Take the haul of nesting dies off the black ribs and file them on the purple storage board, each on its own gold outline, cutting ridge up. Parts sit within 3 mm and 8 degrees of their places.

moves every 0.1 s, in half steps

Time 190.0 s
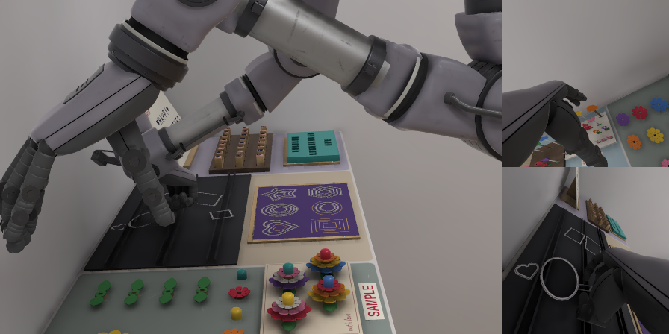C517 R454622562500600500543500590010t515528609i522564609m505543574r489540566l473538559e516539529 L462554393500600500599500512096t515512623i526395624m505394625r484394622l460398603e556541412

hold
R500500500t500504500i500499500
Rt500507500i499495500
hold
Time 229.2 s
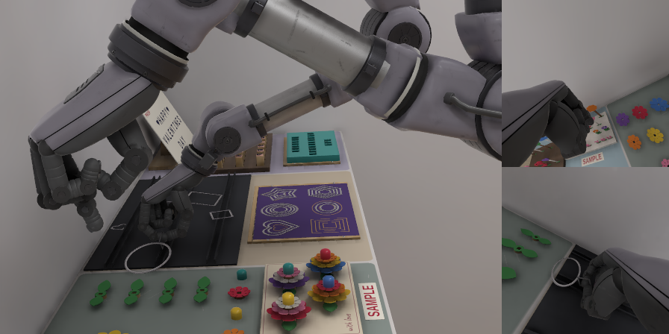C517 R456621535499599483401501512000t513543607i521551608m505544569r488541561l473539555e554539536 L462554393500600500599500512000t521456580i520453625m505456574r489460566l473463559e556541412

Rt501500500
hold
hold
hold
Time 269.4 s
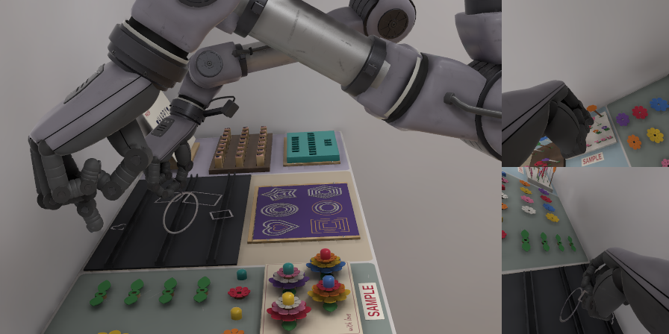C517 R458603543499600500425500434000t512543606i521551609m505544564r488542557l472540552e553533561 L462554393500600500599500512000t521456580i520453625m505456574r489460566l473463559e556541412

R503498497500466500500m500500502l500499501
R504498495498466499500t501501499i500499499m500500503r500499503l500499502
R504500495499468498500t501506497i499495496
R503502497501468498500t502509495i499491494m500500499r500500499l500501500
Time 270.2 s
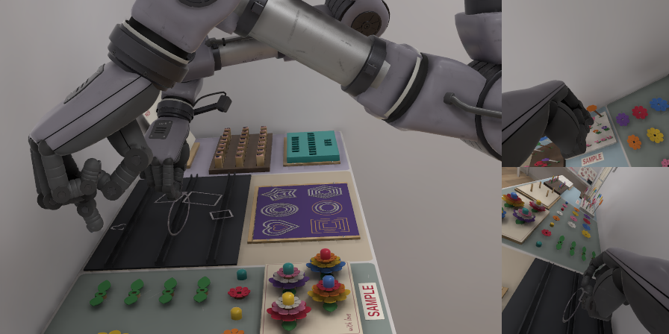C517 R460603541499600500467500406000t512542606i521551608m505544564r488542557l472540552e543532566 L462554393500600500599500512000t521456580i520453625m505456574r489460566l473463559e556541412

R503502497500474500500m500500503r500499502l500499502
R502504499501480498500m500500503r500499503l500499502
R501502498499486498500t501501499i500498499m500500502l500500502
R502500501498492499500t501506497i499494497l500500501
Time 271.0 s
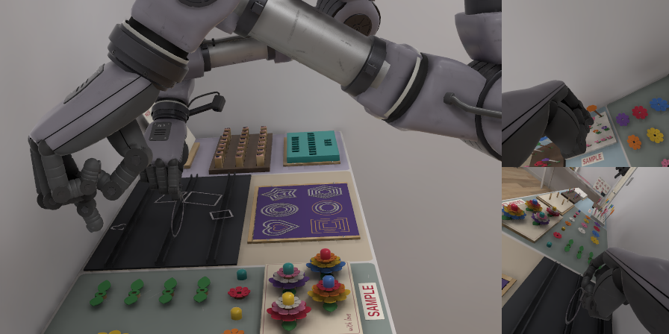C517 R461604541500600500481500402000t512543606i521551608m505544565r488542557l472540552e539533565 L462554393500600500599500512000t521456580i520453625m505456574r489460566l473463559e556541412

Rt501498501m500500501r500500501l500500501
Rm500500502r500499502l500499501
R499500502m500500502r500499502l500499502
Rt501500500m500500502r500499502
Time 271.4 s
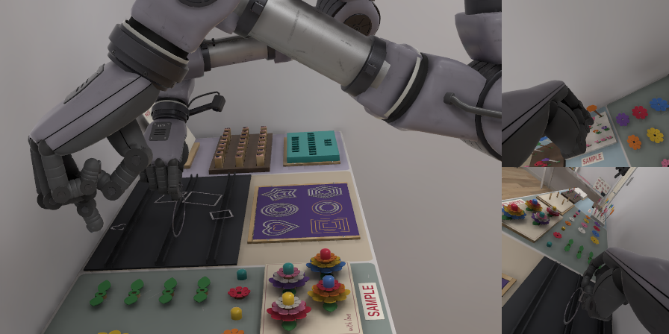C517 R460604541500600500480500402000t512542606i521551608m505544566r488541559l473539554e539533565 L462554393500600500599500512000t521456580i520453625m505456574r489460566l473463559e556541412

hold
Rt501501500i500499500
hold
hold
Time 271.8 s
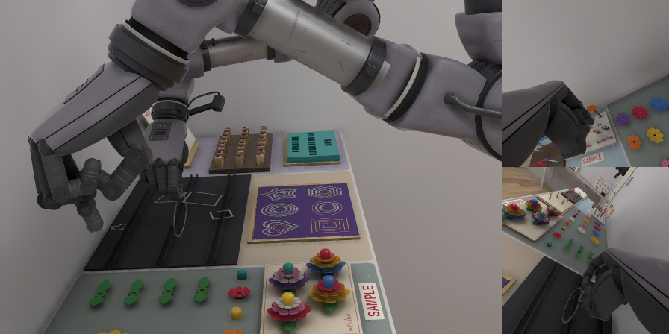C517 R460604541500600500480500402000t512543606i521551609m505544567r488541560l473539554e539533565 L462554393500600500599500512000t521456580i520453625m505456574r489460566l473463559e556541412

hold
hold
hold
hold
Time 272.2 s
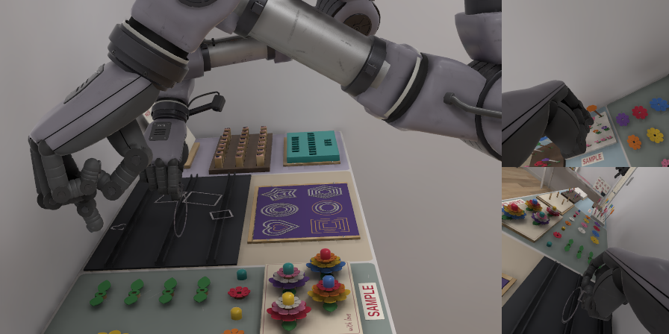C517 R460604541500600500480500402000t512543606i521551609m505544567r488541560l473539554e539533565 L462554393500600500599500512000t521456580i520453625m505456574r489460566l473463559e556541412

hold
Ri500499500
hold
Rt501501500
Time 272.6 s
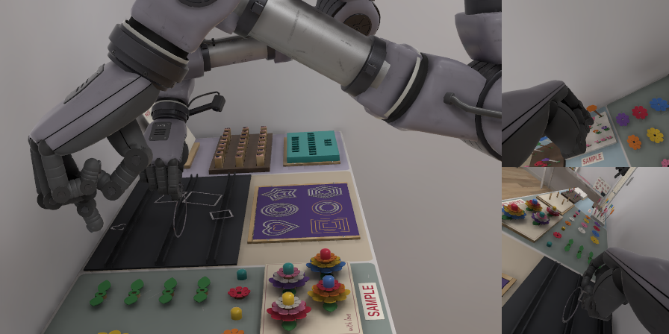C517 R460604541500600500480500402000t512542606i521551609m505544567r488541560l473539554e539533565 L462554393500600500599500512000t521456580i520453625m505456574r489460566l473463559e556541412

hold
Ri500499499
hold
hold
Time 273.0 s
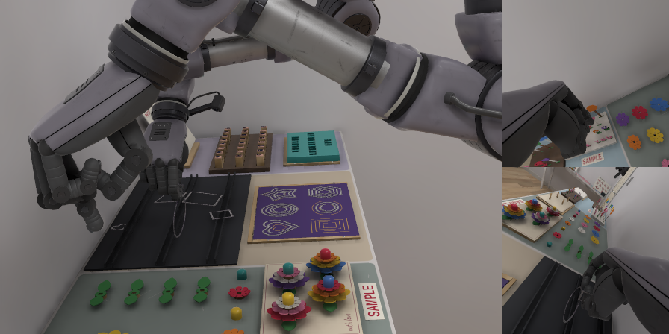C517 R460604541500600500480500402000t512543607i521551609m505544567r488541560l473539554e539533565 L462554393500600500599500512000t521456580i520453625m505456574r489460566l473463559e556541412

hold
hold
Rt501502500
hold
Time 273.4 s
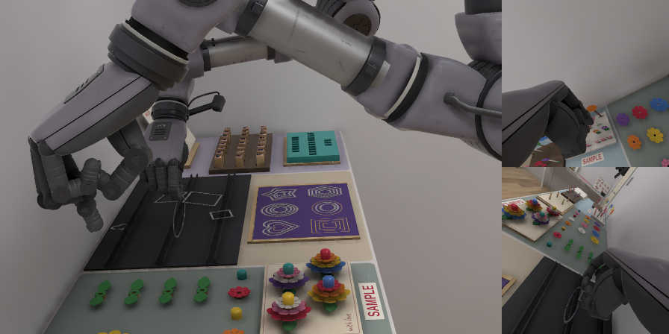C517 R460604541500600500480500402000t512543607i521551609m505544567r488541560l473539554e539533565 L462554393500600500599500512000t521456580i520453625m505456574r489460566l473463559e556541412

hold
Rt501501500i500498499
hold
hold
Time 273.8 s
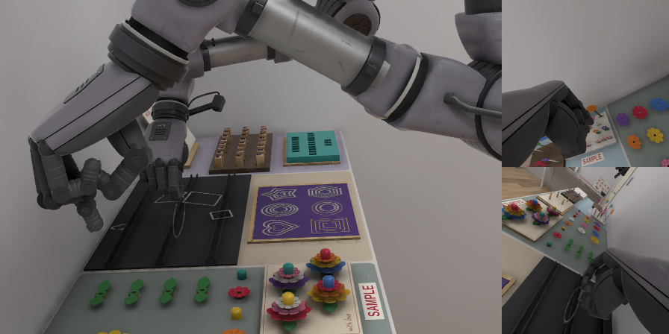C517 R460604541500600500480500402000t512543607i521551609m505544567r488541560l473539554e539533565 L462554393500600500599500512000t521456580i520453625m505456574r489460566l473463559e556541412

hold
hold
hold
hold
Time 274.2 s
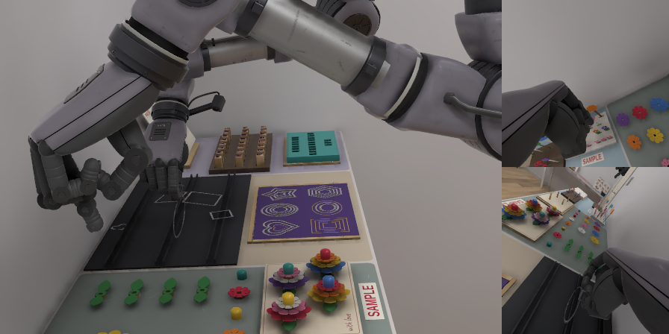C517 R460604541500600500480500402000t512543607i521551609m505544567r488541560l473539554e539533565 L462554393500600500599500512000t521456580i520453625m505456574r489460566l473463559e556541412

hold
R500502500
R502506501501500502500
R502508499500500506500
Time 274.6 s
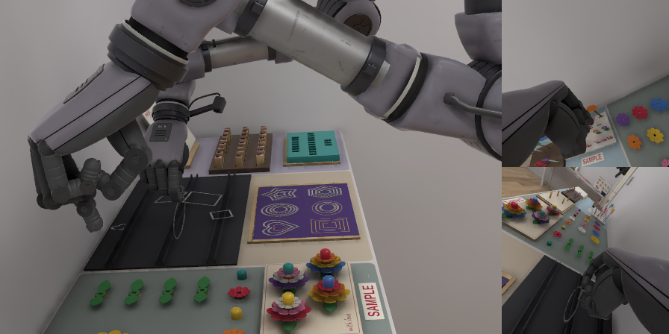C517 R461605541499600500480500402000t512543607i521551609m505544567r488541560l473539554e539533565 L462554393500600500599500512000t521456580i520453625m505456574r489460566l473463559e556541412

R506510500501500509500
R511510499502500515500
R517510499500500521500
R521508498501500523500
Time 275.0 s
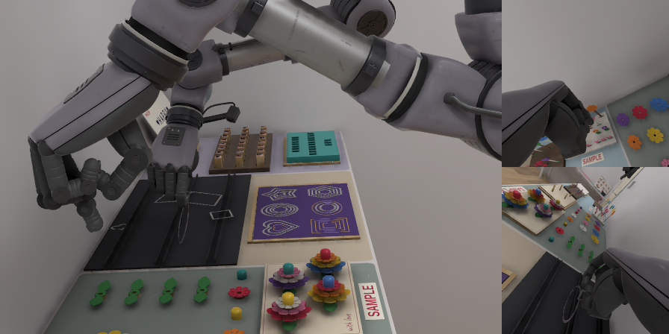C517 R463607541486599501481498402000t512543607i521551609m505544567r488541560l473539554e546532566 L462554393500600500599500512000t521456580i520453625m505456574r489460566l473463559e556541412

R519506500502500521500
R520506498502500521500i500499499
R520506498502500521500t501500500
R520508498500500521500
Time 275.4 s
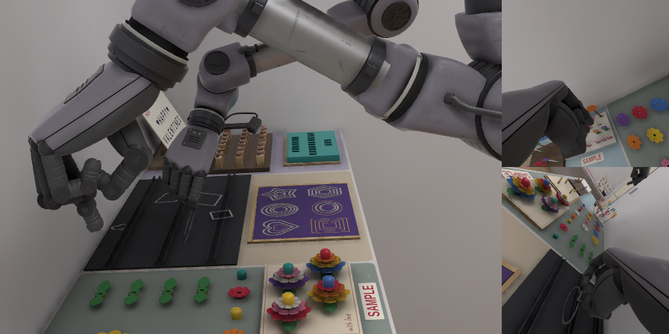C517 R467608541470595502481496402000t513543607i521551609m505544567r488541560l473539554e555530566 L462554393500600500599500512000t521456580i520453625m505456574r489460566l473463559e556541412

R517508499499500523500
R517510499501500523500
R520512498501500523500
R518514497501500523500
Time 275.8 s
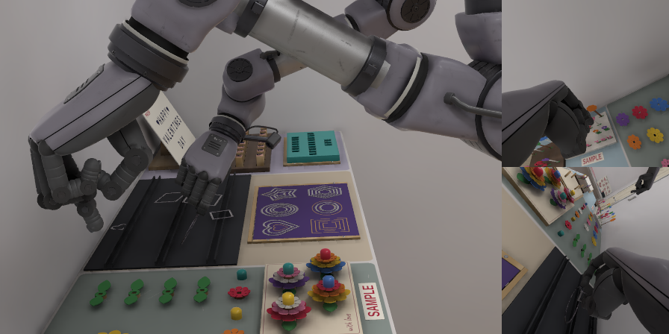C517 R470610540454589503482494402000t513543607i521551609m505544567r488541560l473539554e563527567 L462554393500600500599500512000t521456580i520453625m505456574r489460566l473463559e556541412

R515514498501500523500
R513516498501500523500
R511516499502500521500
R509514499500500519500
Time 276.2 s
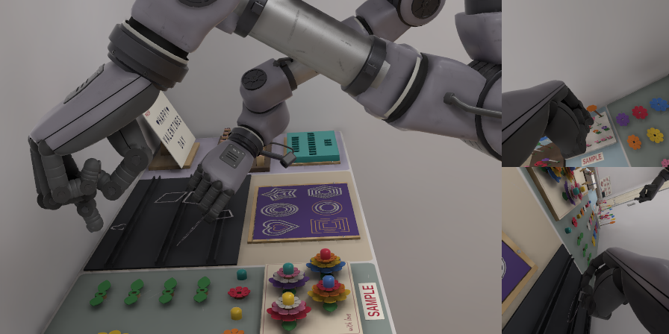C517 R472613540440580504483492402000t513543607i521551609m505544567r488541560l473539554e567526566 L462554393500600500599500512000t521456580i520453625m505456574r489460566l473463559e556541412

R507512498501500517500
R504510501500500513500
R504508501500500506500
R502504501501498502500
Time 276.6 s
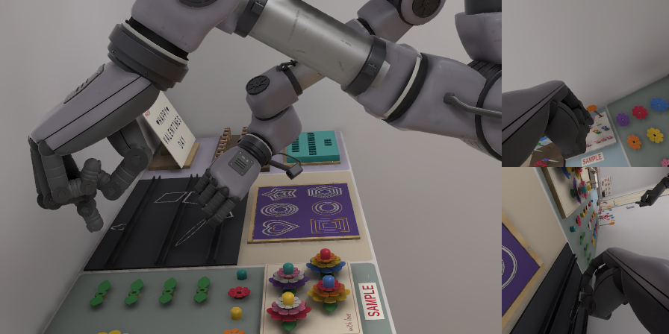C517 R473615540434575504483491402000t513543607i521551609m505544567r488541560l473539554e567525566 L462554393500600500599500512000t521456580i520453625m505456574r489460566l473463559e556541412

hold
hold
hold
hold
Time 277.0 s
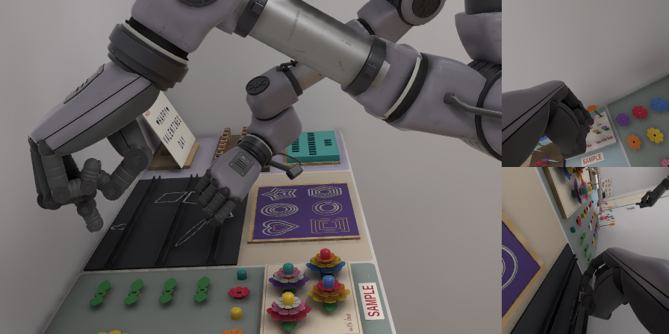C517 R473615540433575504484491402000t513543607i521551609m505544567r488541560l473539554e567526566 L462554393500600500599500512000t521456580i520453625m505456574r489460566l473463559e556541412

hold
hold
hold
hold
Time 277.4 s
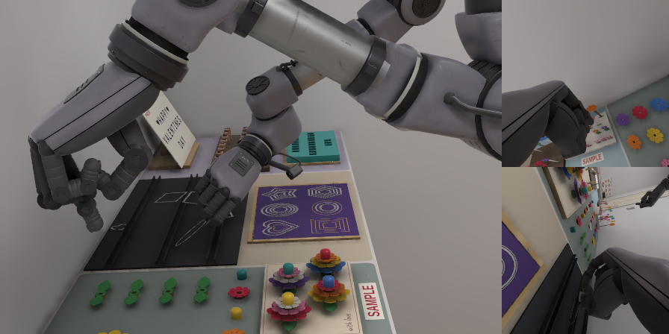C517 R473615540433575504484491402000t513543607i521551609m505544567r488541560l473539554e567526566 L462554393500600500599500512000t521456580i520453625m505456574r489460566l473463559e556541412

hold
R499500498
R498502493499500502500t501501500
R497502491
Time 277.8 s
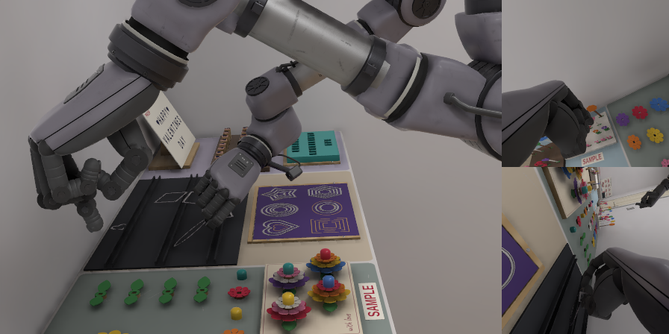C517 R472615539433574504484491402000t513543607i521551609m505544567r488541560l473539554e567526566 L462554393500600500599500512000t521456580i520453625m505456574r489460566l473463559e556541412

R496502493
R497502497
R496504499
R494504500
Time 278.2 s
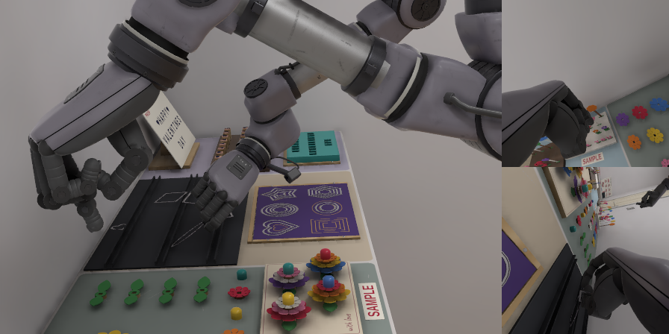C517 R471616538433574504484491402000t513543607i521551609m505544567r488541560l473539554e567527564 L462554393500600500599500512000t521456580i520453625m505456574r489460566l473463559e556541412

R494504500
R494504500
R494504500
R494502500
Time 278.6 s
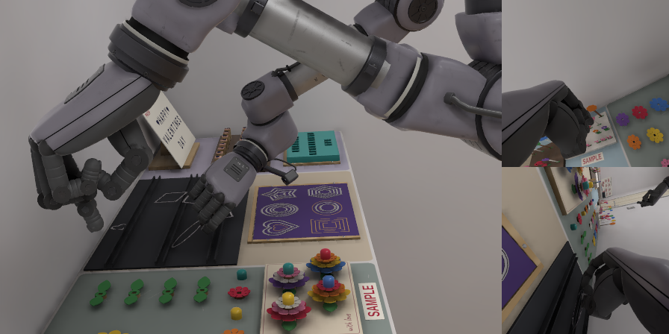C517 R470617538433574504484491402000t513543607i521551609m505544567r488541560l473539554e565528564 L462554393500600500599500512000t521456580i520453625m505456574r489460566l473463559e556541412

R494504500t501501500i500495498
R492504498t501504498i499492496m500500501r500500501
Rt502508496i499489493m500500499r500501500
R492502500t502510495i499489492m500500498r500501498l500500498
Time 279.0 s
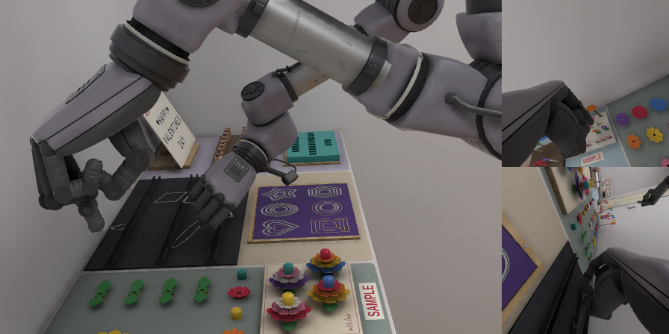C517 R470617538433574504484491402000t512544606i521547608m505544567r488542560l473539554e565528563 L462554393500600500599500512000t521456580i520453625m505456574r489460566l473463559e556541412

Rt502509495i499492493m500500497l500501498
Rt502503499i500497498m500500497r500501497l500501498
Rt502499501i500501500m500500497l500501498
R492502498t502498502m500500499r500500499l500500499
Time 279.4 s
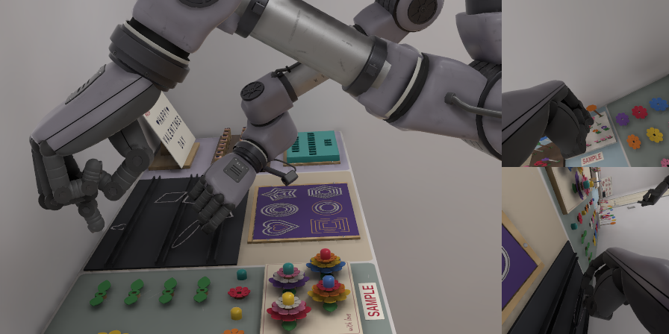C517 R470617538433574504484491402000t511544606i521548608m505544563r488543557l472540551e565528564 L462554393500600500599500512000t521456580i520453625m505456574r489460566l473463559e556541412

Rt502501500i500498498m500500502r500499502l500499502
Rt502506497i500494495r500499502l500499502
Rt502508495i499492493m500500501r500500501l500500501
Rm500500499r500501498l500501499
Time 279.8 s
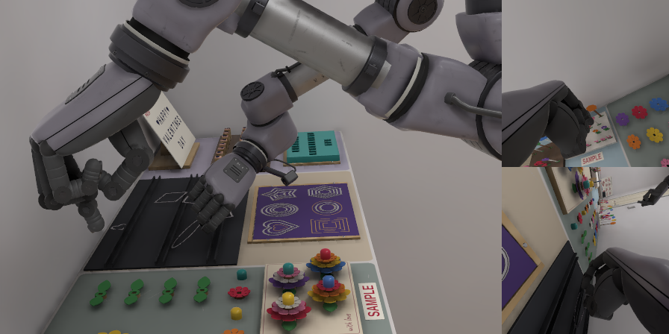C517 R470617538433574504484491402000t511545604i521546606m505544565r488542558l472539553e565528563 L462554393500600500599500512000t521456580i520453625m505456574r489460566l473463559e556541412

Rt502501500i500498499m500500497l500501498
Rt501496503i500503502r500501498
Rm500501500r500499500
Rt501499501i500501500m500500503r500499502l500499502
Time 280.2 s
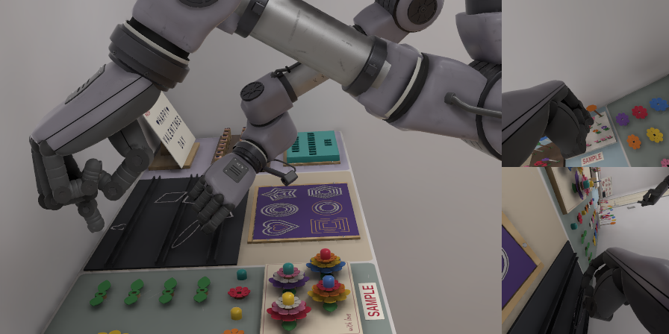C517 R470617538433574504484491402000t511543605i521549608m505545563r488542557l472540551e565528563 L462554393500600500599500512000t521456580i520453625m505456574r489460566l473463559e556541412

Rt502504498i500496497
Rt502508496i499492494r500500501l500500501
R494502500499500498500t503513492i499488490m500500499
R496500499t503511493i499490491m500500497r500501498l500501498
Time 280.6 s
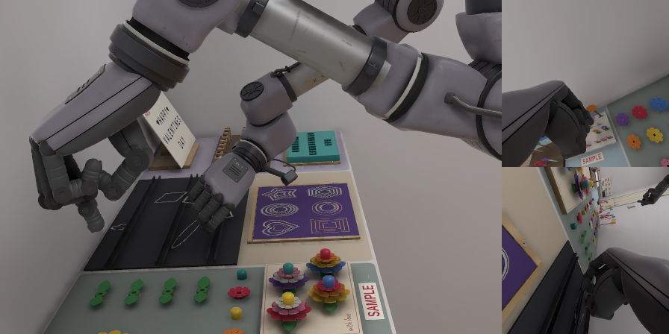C517 R470617539434575504484491402000t511549601i521543602m505544565r488542558l472540553e565528563 L462554393500600500599500512000t521456580i520453625m505456574r489460566l473463559e556541412

R500500500499500496500t503504498i500497497
R504500499499500489500t500488507i501514509m500501498r500501498l500501498
R508500500498500485500t500487507m500500503r500499502l500499502
R510500501498500479500t500491504i501509505m500499506r500498505l500498504
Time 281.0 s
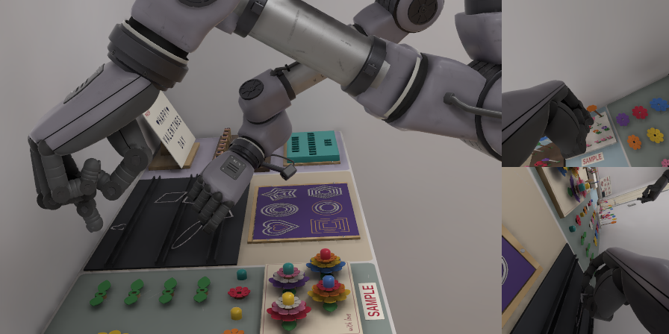C517 R471617538440580503483491402000t511541606i521553609m505544565r488542558l472540552e565528563 L462554393500600500599500512000t521456580i520453625m505456574r489460566l473463559e556541412

R510504503499500475500t500498501i500502501
R506504502499502475500t502510495i499490494
R504504501497502476500t505519489i499483487m500500499r500500499l500500499
R506504502497502474500t505518489i499484487m500500497r500501497l500501498
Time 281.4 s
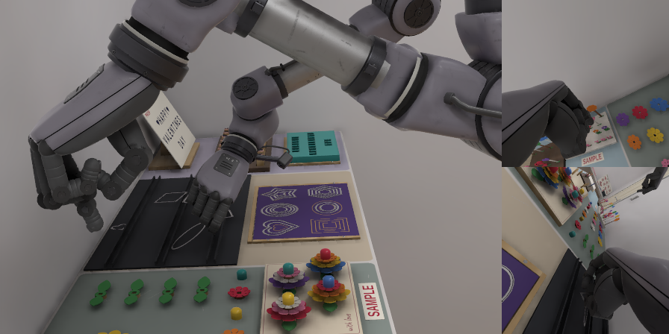C517 R474618539457590502480493402000t511549601i521545603m505544568r488541560l473539554e563529562 L462554393500600500599500512000t521456580i520453625m505456574r489460566l473463559e556541412

R506506502497502474500t504511494i499490493
R504506499497502476500t502492506i501507507m500500497r500501497l500501498
R502506501499500475500t502488508i501511509m500501500r500500499l500500499
R502508501499500475500t503490507m500500504r500499503l500499503
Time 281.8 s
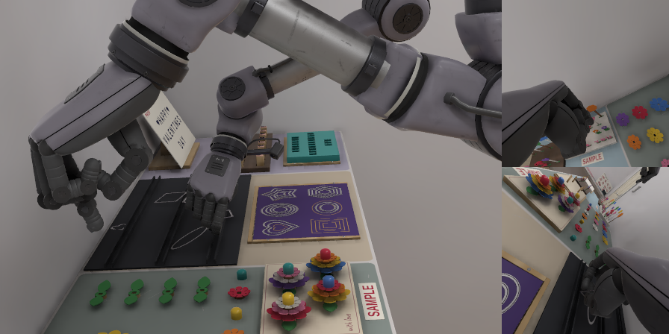C517 R475620539475597502479496402000t512548604i521546606m505544565r488542557l472539552e559531561 L462554393500600500599500512000t521456580i520453625m505456574r489460566l473463559e556541412

R502510501497502474500t503497503i500502502m500500505r500498505l500498504
R504510501497502474500t503499502i500500501r500499504l500499503
R502510501499502477500t503494504i501505503m500500502r500500502l500500502
R502510501500500481500m500500502r500500502l500500502
